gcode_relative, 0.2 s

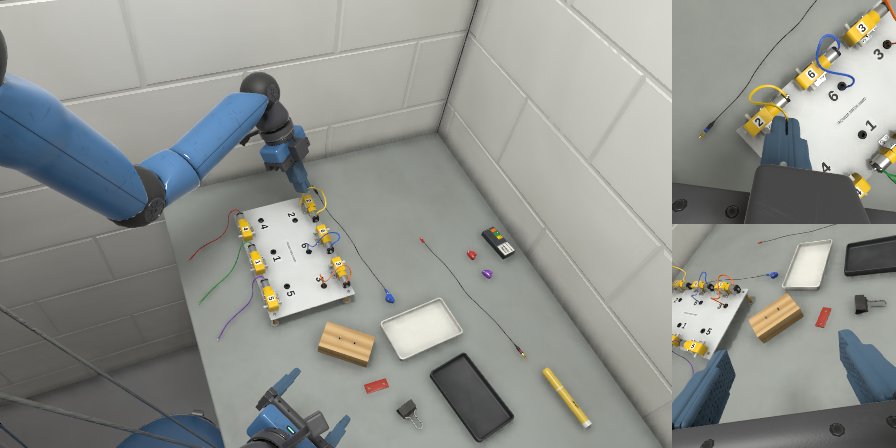R 375 -49 163, 67 50 -55, 47 -86 -20, 94. L 516 401 135, 27 -35 -89, -79 -61 0, 0. Base. Camera 238 -298 983, 29 54 -79, 92 -38 8

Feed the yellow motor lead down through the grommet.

T2 G91 G1 X-9.6 Y-2.5 Z-7.5 A-3.4 B-2.4 C7.1 S0.0
